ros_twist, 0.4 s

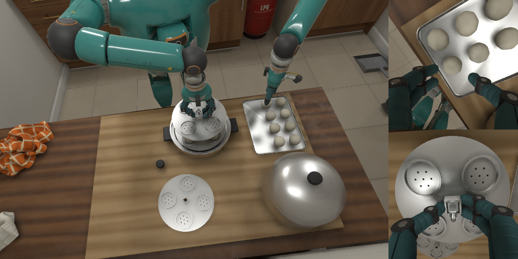R 459 9 157, 0 1 -100, 17 98 1, 20, tips 0 -19 145, 12 18 146, -12 18 146. L 418 302 82, 0 0 -100, 77 -64 0, 46, tips 0 32 145, 12 -31 147, -12 -31 146. Base. Camera 887 -83 805, -50 8 -86, 27 96 -7

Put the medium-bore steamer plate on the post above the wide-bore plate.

right_twist: {linear: {x: 0.001, y: 0.002, z: -0.026}, angular: {x: 0.00, y: 0.00, z: 0.00}}
right_gripper: {position: 0.005}
right_thumb: {thumb_x: 0.000, thumb_y: 0.000, thumb_z: 0.000}
right_index: {index_x: 0.000, index_y: 0.000, index_z: 0.000}
right_middle: {middle_x: 0.000, middle_y: 0.000, middle_z: 0.000}
left_twist: {linear: {x: 0.000, y: 0.000, z: 0.000}, angular: {x: 0.00, y: 0.00, z: 0.00}}
left_gripper: {position: 0.045}
left_thumb: {thumb_x: 0.000, thumb_y: 0.000, thumb_z: 0.000}
left_index: {index_x: 0.000, index_y: 0.000, index_z: 0.000}
left_middle: {middle_x: 0.000, middle_y: 0.000, middle_z: 0.000}
cmd_vel: {linear: {x: 0.000, y: 0.000}, angular: {z: 0.000}}
